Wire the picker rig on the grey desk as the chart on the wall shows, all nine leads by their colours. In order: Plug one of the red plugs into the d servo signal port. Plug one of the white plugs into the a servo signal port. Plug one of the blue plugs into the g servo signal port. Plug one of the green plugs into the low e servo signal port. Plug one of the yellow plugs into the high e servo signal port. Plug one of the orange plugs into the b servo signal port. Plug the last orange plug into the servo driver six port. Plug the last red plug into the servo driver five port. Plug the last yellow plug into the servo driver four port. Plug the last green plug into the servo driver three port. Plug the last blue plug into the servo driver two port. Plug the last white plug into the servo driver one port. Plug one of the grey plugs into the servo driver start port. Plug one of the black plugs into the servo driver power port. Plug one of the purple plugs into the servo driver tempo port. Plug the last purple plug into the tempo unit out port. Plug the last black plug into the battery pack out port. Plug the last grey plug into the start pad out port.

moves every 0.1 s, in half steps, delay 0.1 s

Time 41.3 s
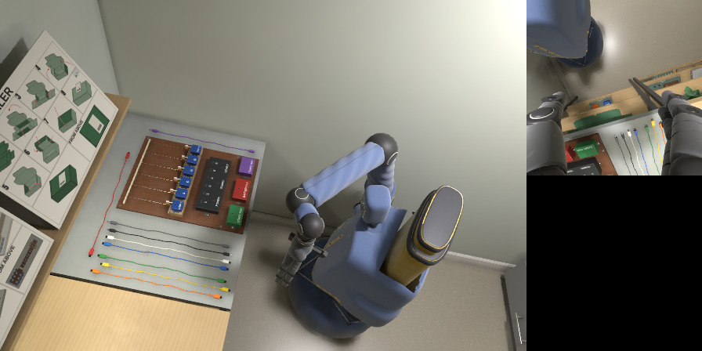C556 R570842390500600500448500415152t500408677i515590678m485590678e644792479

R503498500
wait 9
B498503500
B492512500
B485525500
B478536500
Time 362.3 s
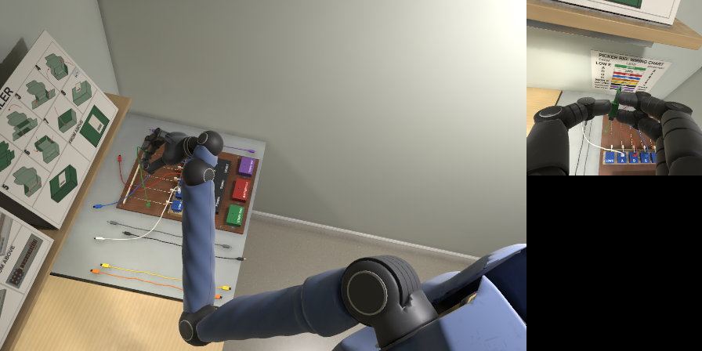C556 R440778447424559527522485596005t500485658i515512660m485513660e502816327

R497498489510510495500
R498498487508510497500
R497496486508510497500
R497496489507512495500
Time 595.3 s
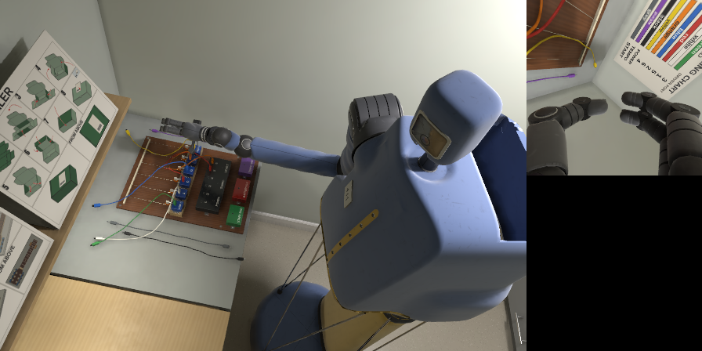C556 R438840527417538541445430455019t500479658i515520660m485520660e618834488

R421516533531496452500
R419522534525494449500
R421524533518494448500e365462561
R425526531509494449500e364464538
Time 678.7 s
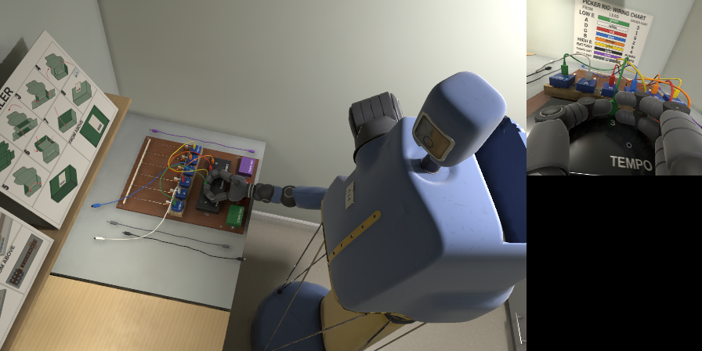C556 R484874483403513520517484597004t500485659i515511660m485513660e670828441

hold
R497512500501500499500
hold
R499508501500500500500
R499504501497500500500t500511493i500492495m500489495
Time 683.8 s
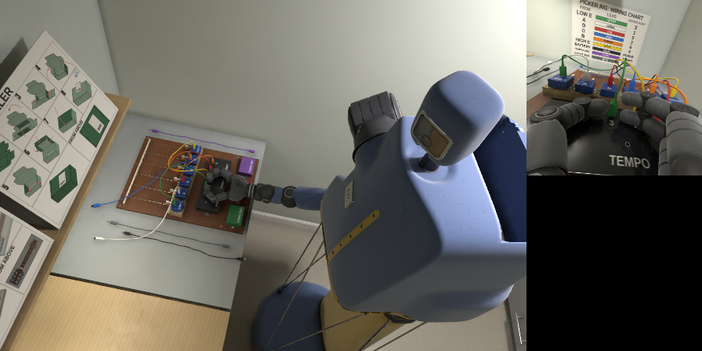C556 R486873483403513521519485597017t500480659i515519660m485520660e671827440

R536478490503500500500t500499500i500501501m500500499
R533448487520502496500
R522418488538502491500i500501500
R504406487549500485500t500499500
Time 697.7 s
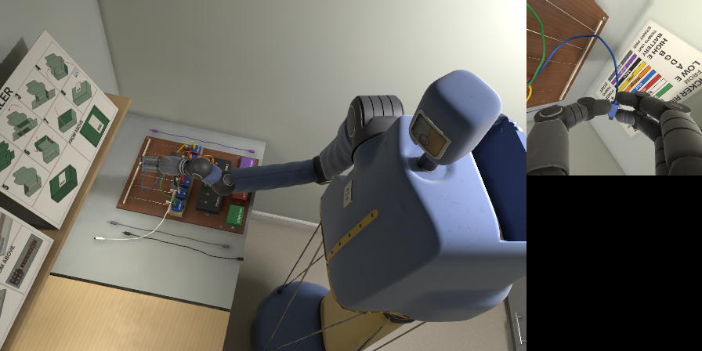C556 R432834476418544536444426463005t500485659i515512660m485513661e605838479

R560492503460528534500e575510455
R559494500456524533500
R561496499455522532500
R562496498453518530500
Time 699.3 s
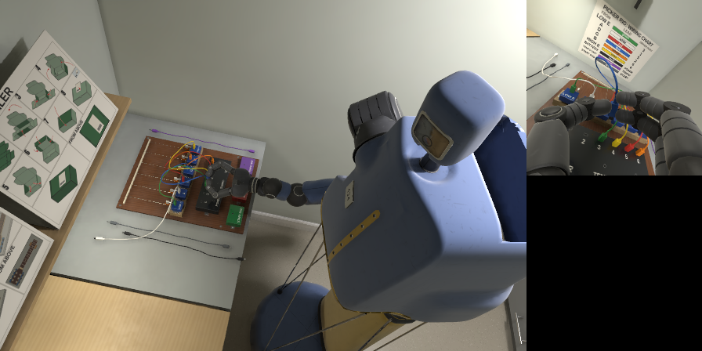C556 R490852472405519524515459590005t500485659i515512660m485513661e679818464

R497592500471500520500
R478572504482498513500
R469548504489498509500
R473526502
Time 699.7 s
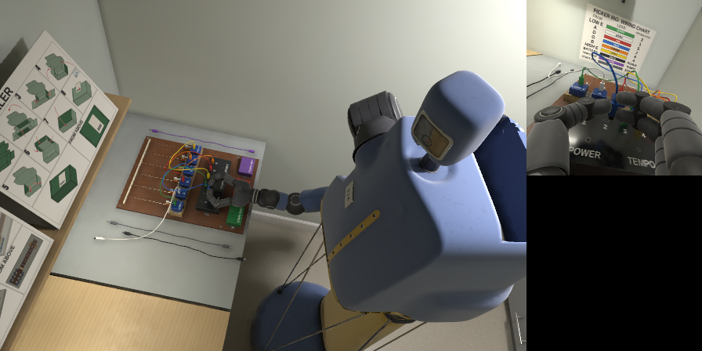C556 R487867473403511521518476595005t500485659i515512660m485513661e674822461

R483510501497500500500e482508511
hold
R499498499
hold
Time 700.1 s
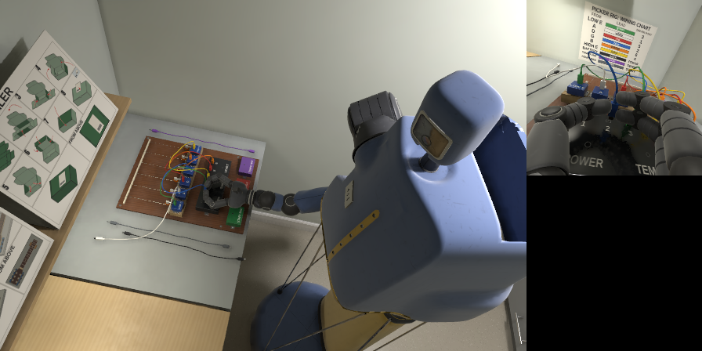C556 R484869473403511521518478596005t500485659i515512660m485513661e672823462

hold
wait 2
R499500499
R497500497
hold
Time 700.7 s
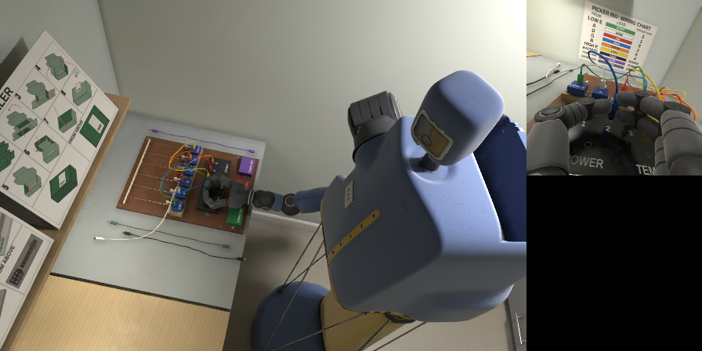C556 R484869473403511521518478596005t500485659i515512660m485513661e671824462

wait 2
R501500499
R500504497499500501500
R497508497499502501500
R497508497
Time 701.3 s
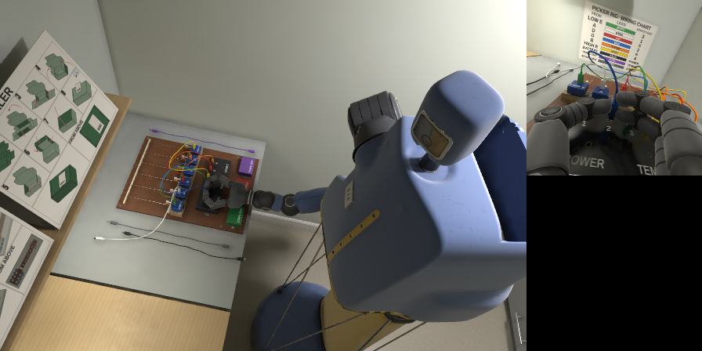C556 R484870473403511521518478596005t500485659i515512660m485513661e671824462

R497506497
R496504499
R497502500
R497502500
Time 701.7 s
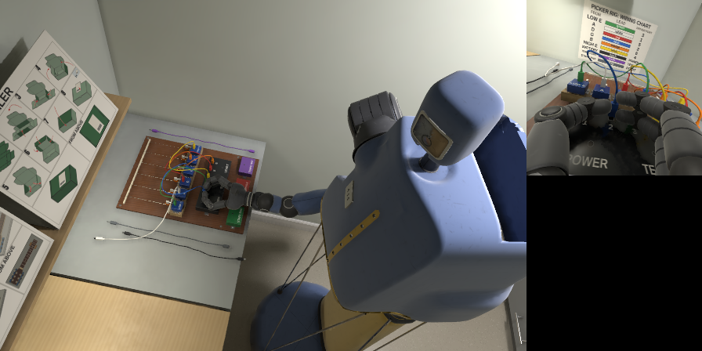C556 R483872473403511522519478596005t500485659i515512660m485513661e670825460

R497502500
R497502500
R500498497
hold
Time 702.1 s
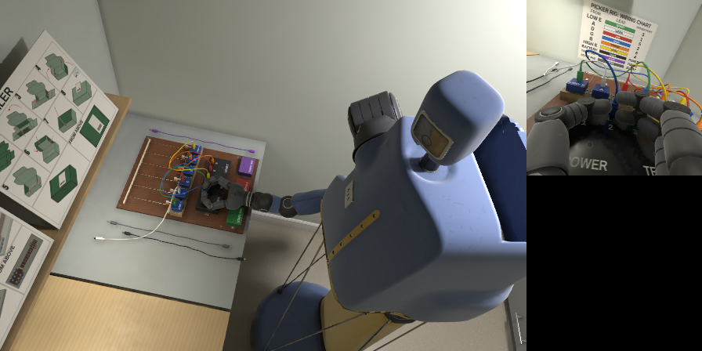C556 R483872473403511522519478596005t500485659i515511660m485513661e669825460

hold
R500498500
hold
hold
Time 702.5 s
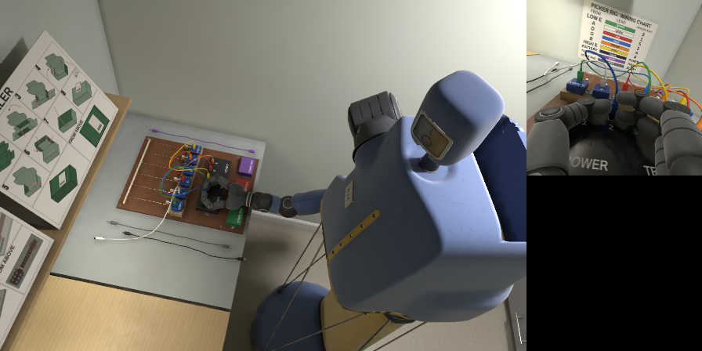C556 R483872473403511522519478596005t500485659i515511660m485513661e669825460

hold
R500496497499500499500
R501496496
R504498496
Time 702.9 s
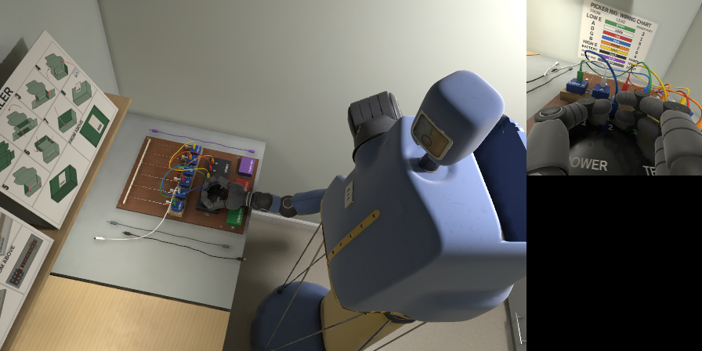C556 R483872473403512522519479596005t500485659i515511660m485513661e670825460

hold
hold
R499500499
R499502499500498500500
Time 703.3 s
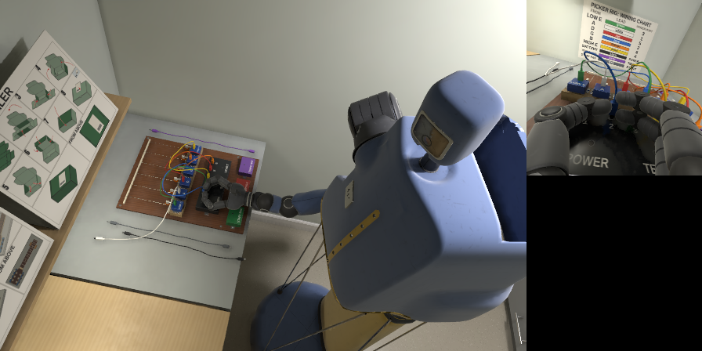C556 R483872472403512522519479596005t500485659i515511660m485513661e670825460

hold
R500502497500500500500
hold
hold
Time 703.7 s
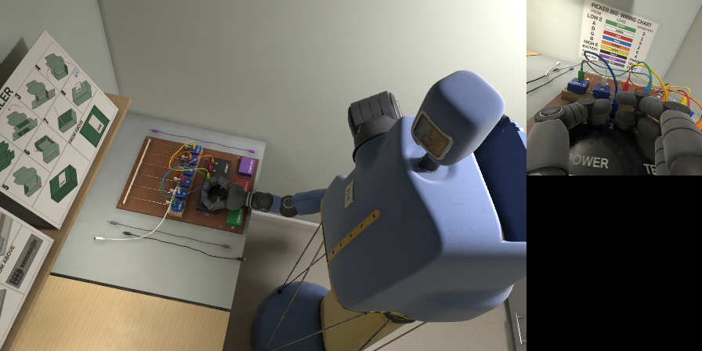C556 R483872472403511522519479596005t500485658i515511660m485513661e670825460

R500502500
hold
hold
R500498497
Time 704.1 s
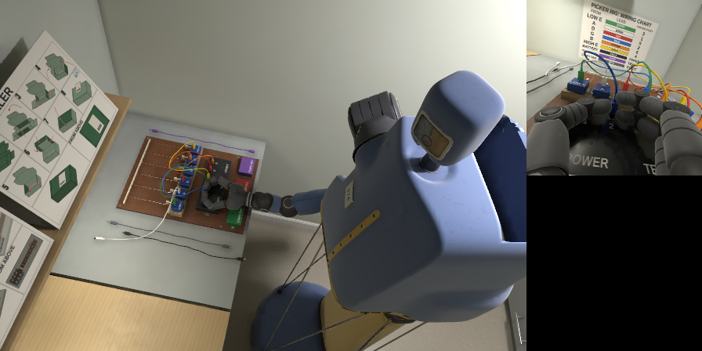C556 R483872473403511522519479596005t500485658i515511660m485513661e670825460

R503496497t500504498
R509494502
R514494508i500497498
R521494519497498503500m500496498
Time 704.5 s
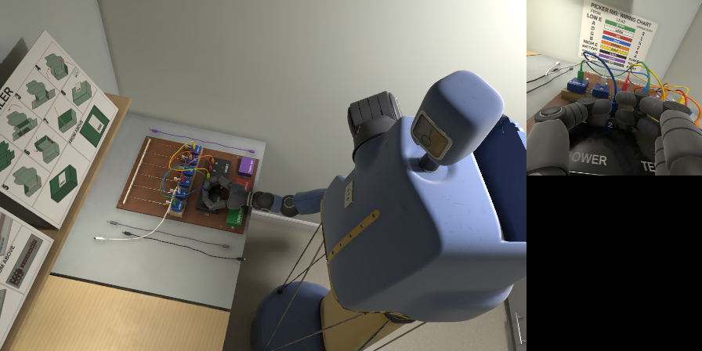C556 R485872473403512522519479596004t500485658i515511660m485513661e671824461

R522496529496496504500
R517500535495496506500t500503499
R510500534496498504500i500498499
R500498524497498503500
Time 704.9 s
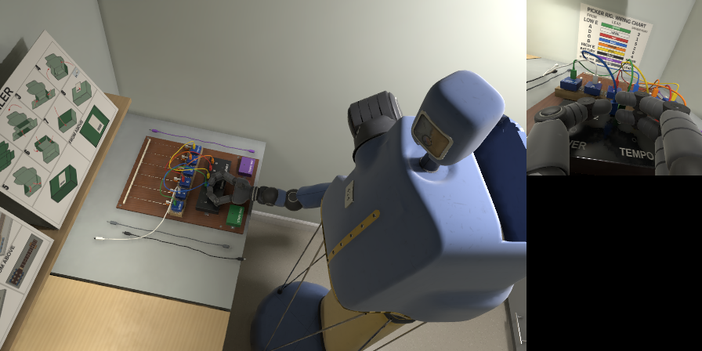C556 R488871480402509519517483597004t500485659i515511660m485513661e674821466

R495498512
R494500503
R494500500
R494498500
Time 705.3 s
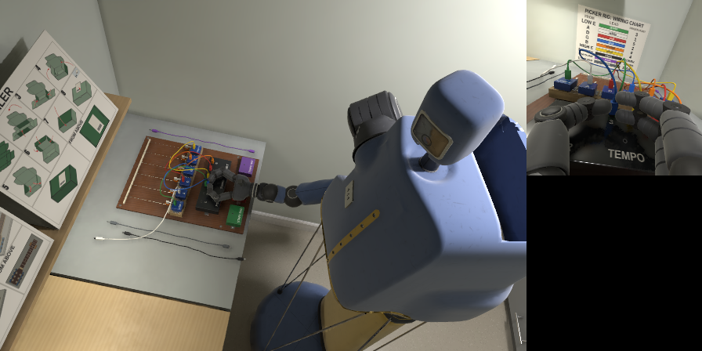C556 R487871482402509518517484597005t500485659i515511661m485513661e673821468

R494498500
R494498500
hold
R494500500
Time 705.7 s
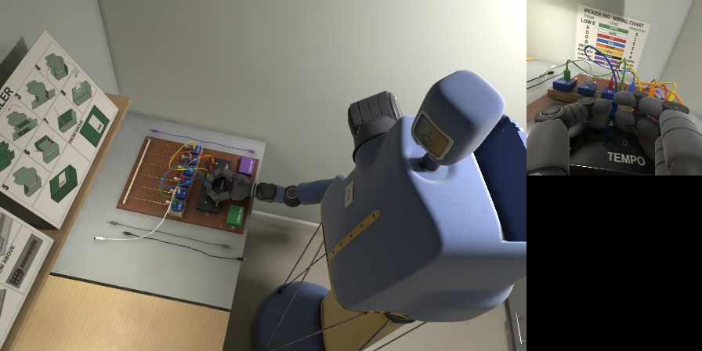C556 R487871482402509518517484597004t500485659i515509659m485513660e673821468

hold
R496498499
hold
hold
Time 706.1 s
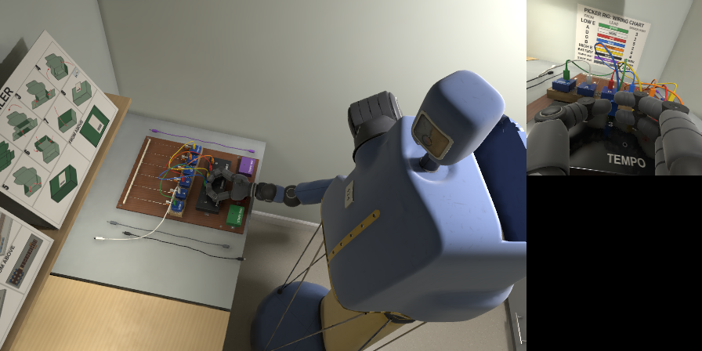C556 R486871483402509518517484597004t500485659i515509659m485513660e672821468

hold
hold
hold
R497498497500500494500m500497499
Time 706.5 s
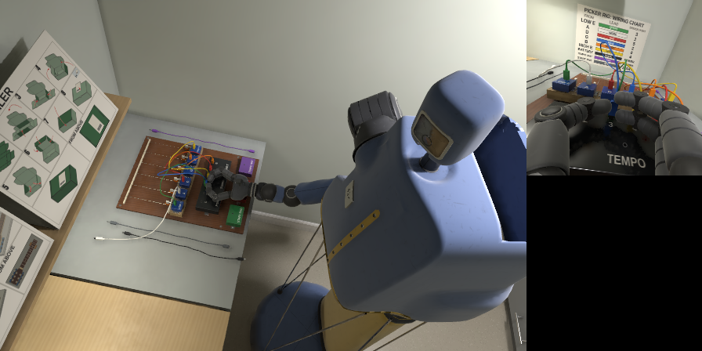C556 R486871483402509518517484597004t500485659i515509659m485513660e672821468

R496500499498500490500t500503498
R496500499498500490500
R496500499500500492500
R496498499500500494500
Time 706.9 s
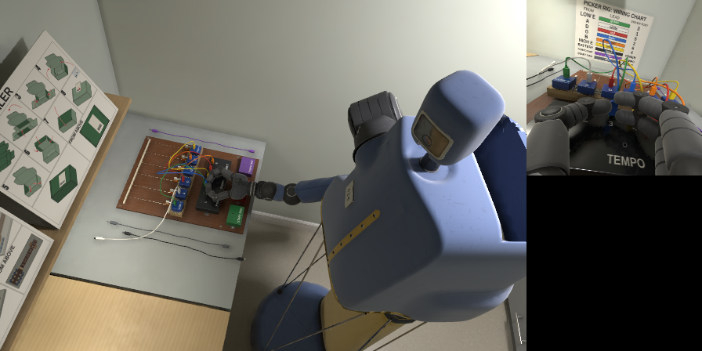C556 R486872483403515518516484597003t500485659i515509659m485513660e673821469

R494500500
hold
R496500499
hold
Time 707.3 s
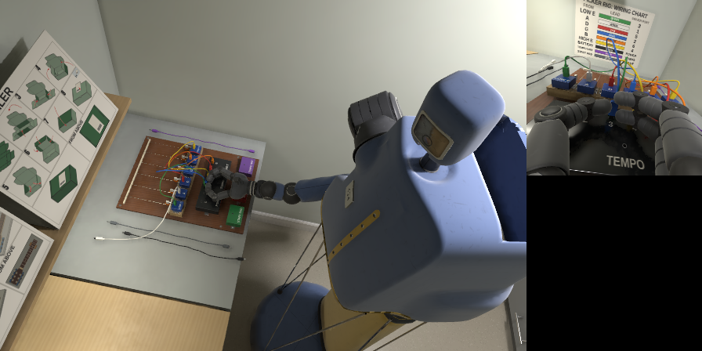C556 R486872483403517518516484597003t500485659i515509659m485513660e673821469

hold
hold
hold
hold
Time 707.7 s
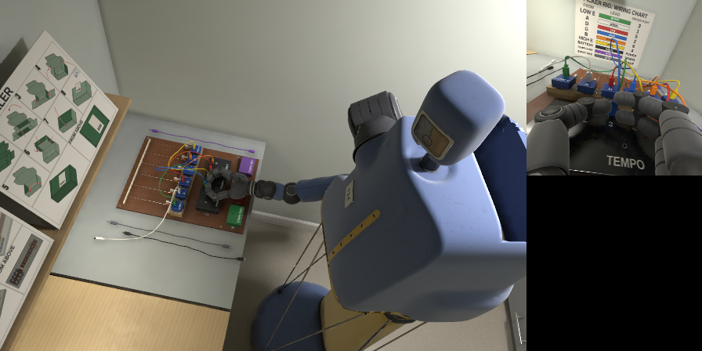C556 R486872483403517518516484597003t500485659i515509659m485513660e673821469

R499500499t500505497
R499502499t500506497i500499500m500496499
R499502499m500495499
R499502499t500504498m500496499
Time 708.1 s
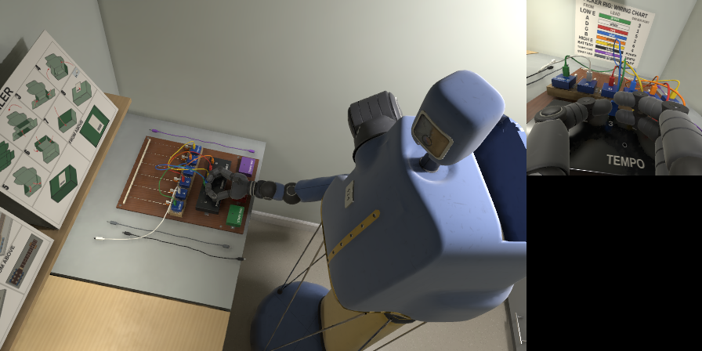C556 R486872483403517518516484597003t500485659i515508659m485513661e673821469

R499502499500500503500t500501499m500498499
R499500499500500506500t500499500i500502500m500501500
Rt500497500i500503500m500502500
R499498499t500496500i500505500m500504500
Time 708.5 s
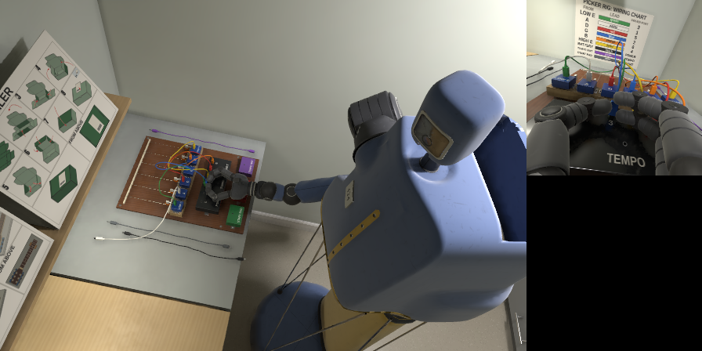C556 R486872483403514518516484597005t500484659i515509658m485514661e673821469

R500496497t500496500
R500494497t500506500i500498502m500494499
Rt500507500i500497502m500494500
hold
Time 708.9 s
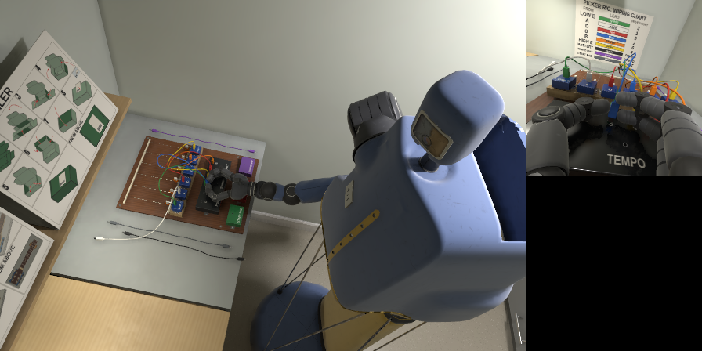C556 R486872483403514518516484597004t500485659i515509660m485513661e673821469

Rt500501499i500501500m500499499
Rt500502497i500500499m500497497
Rt500504496i500499498m500495496
Ri500498499
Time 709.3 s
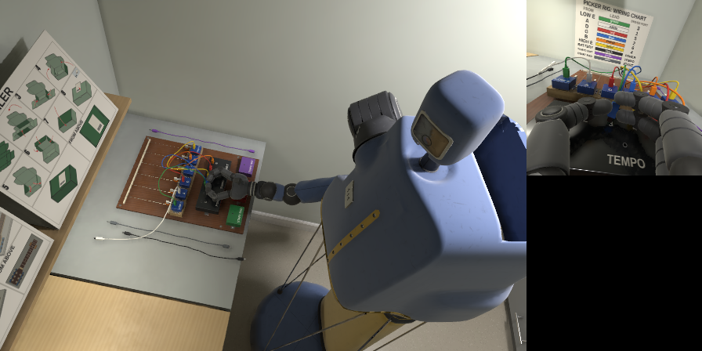C556 R486872483403514518516484597003t500486658i515509659m485514661e673821469

Rt500505498m500494497
hold
hold
hold
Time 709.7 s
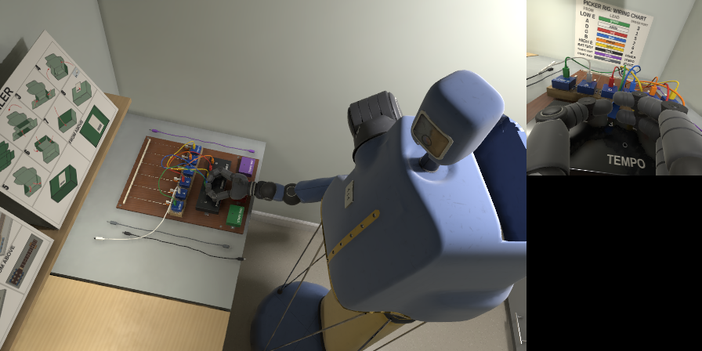C556 R486872483403514518516484597002t500486659i515507658m485514661e673821469

hold
R504496498t500505497i500499499
R508492497m500493496
R510482493t500506497i500498499m500492496e510490509
R508470488501500499500t500505497i500499500m500493497
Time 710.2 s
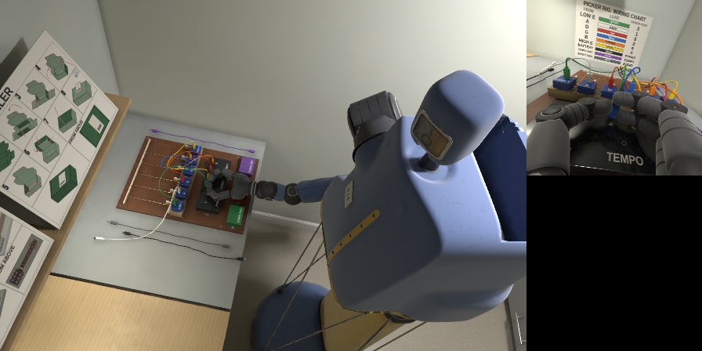C556 R487870482403514518516484597002t500486659i515506658m485514661e674820469

R508440483510500495500t500503498i500501501m500494497
R506410476522500491500t500502499m500495498
R493392472536498484500i500502501
R475392474546496480500t500503498m500494497
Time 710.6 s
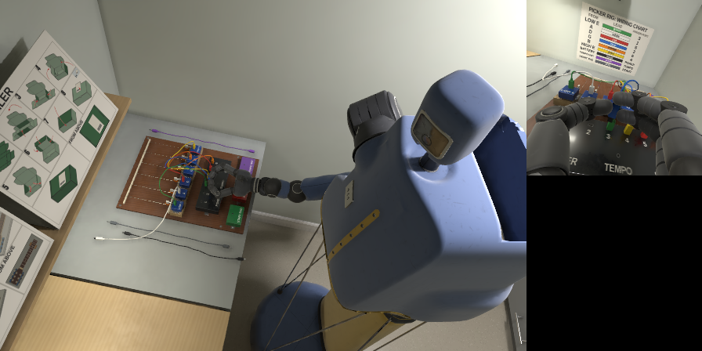C556 R488854478404518520514468594002t500486659i515507658m485514661e678817470

R458408480551492477500t500504498i500500501
R447430487551490477500i500499500e443524535
R439450493551490477500t500505497i500498499m500493496
R435462494551488477500
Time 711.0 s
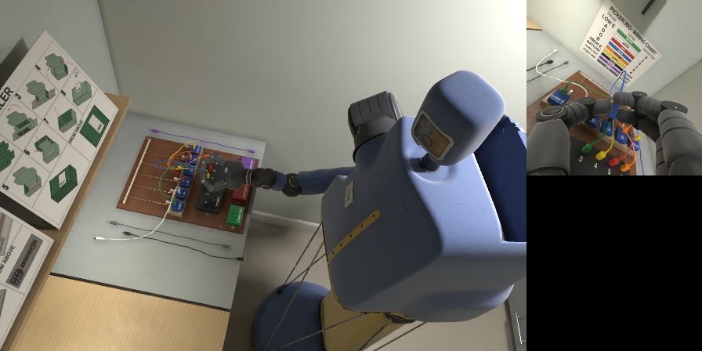C556 R478838475406526523500434576002t500486659i515507659m485514661e667822475

R432472497551486477500t500506497m500492496
R432478500553486475500i500499499
R431486501553488475500
R432490500551488477500
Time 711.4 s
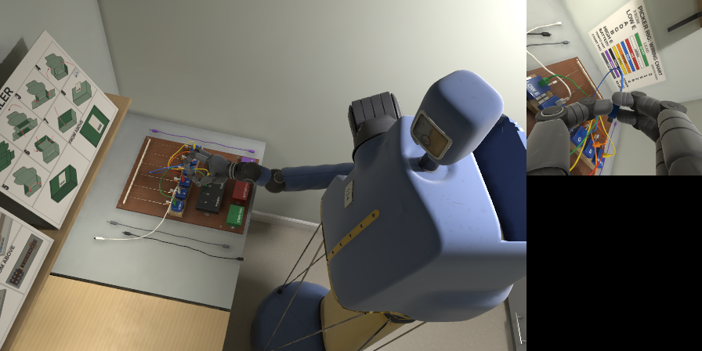C556 R463834476409533526480412544001t500486659i515506658m485514661e648830478

R432492500551486477500e404526515
R432494500551486474500e402522518
R435496500550486473500
R436498498548484471500
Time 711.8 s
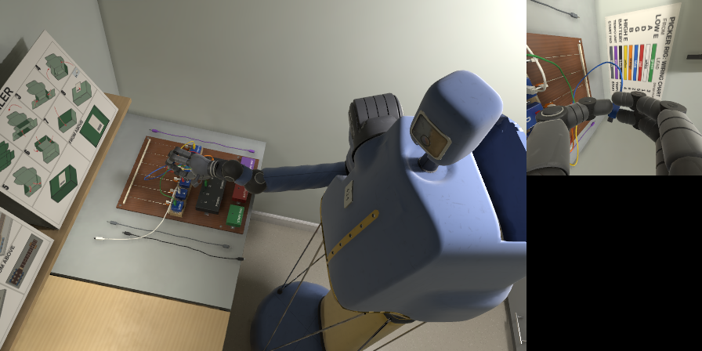C556 R450834476412538530464408511001t500486659i515505657m485514661e633834480

R439500498548482471500
R440502497547480470500
R443502494543478469500
R444502492541474467500
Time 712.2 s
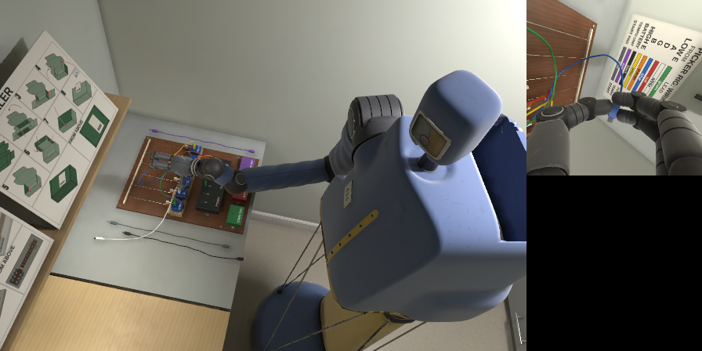C556 R435835476418547533444423470001t500486659i515505657m485514661e608835486

R444504492540472466500
R446504491537470466500
R449506488534468466500
R450508486534466466500
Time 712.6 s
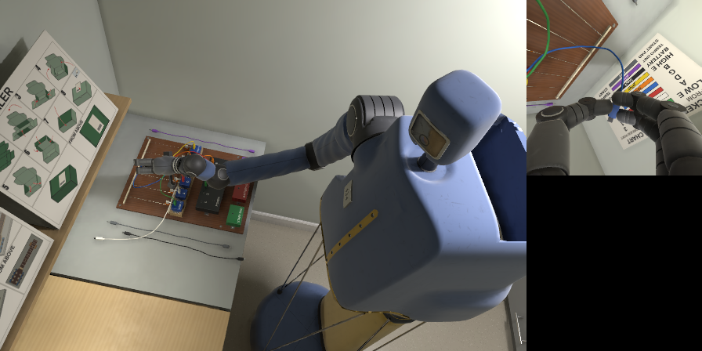C556 R423838475424557531438451439001t500486659i515505657m485514661e589829498

R450508484531464466500
R447512481530462465500
R448516477528460466500
R448520477526460466500
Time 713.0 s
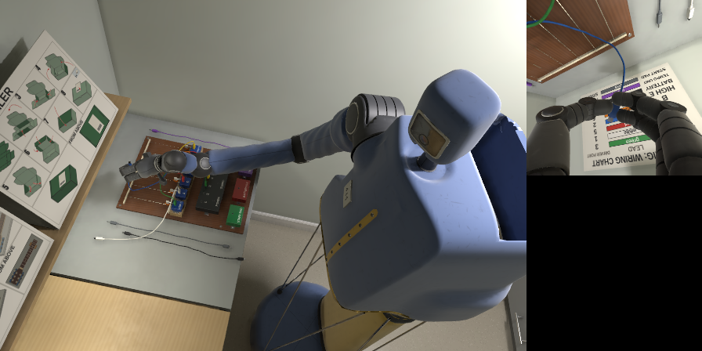C556 R412842472432568527450483415001t500486659i515505657m485514661e575828497

R449526475523458467500
R447530475520456467500
R445538477516456465500
R445544477513456463500
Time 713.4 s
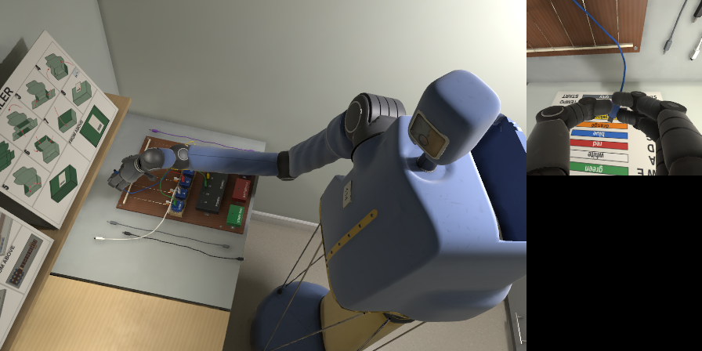C556 R400850468444580519478507403001t500486659i515505657m485514661e560833475

R447550475510456463500
R448556474506456462500
R449564475501460457500
R451568476500464456500
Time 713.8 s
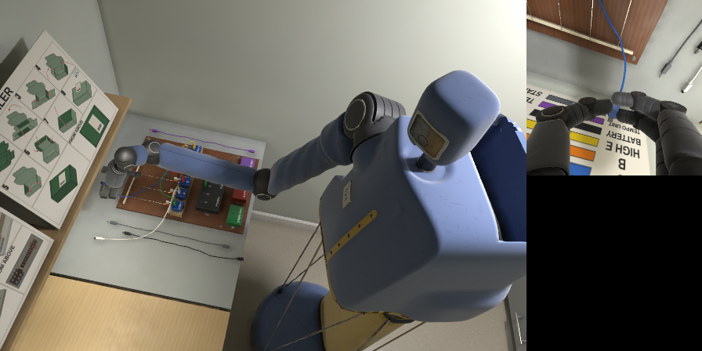C556 R389863463465593507513513402001t500486659i515505657m485514661e537828453

R458568478498470458500
R467562483497478462500
R477550487497486468500
R487536491496490475500
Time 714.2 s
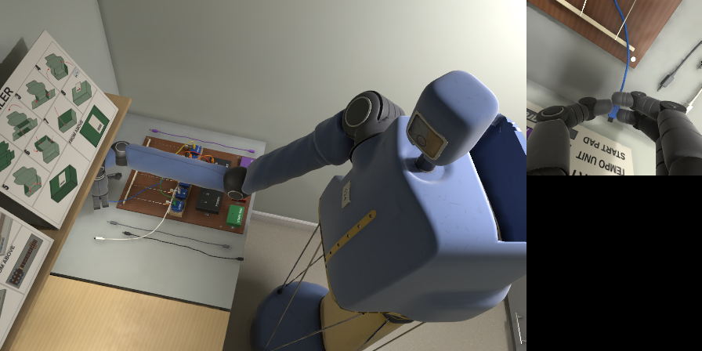C556 R382878459492600501533504406001t500486659i515505657m485514661e513814449

R493522493498494485500
R498510496500498492500
hold
R501498499t500504498i500501501
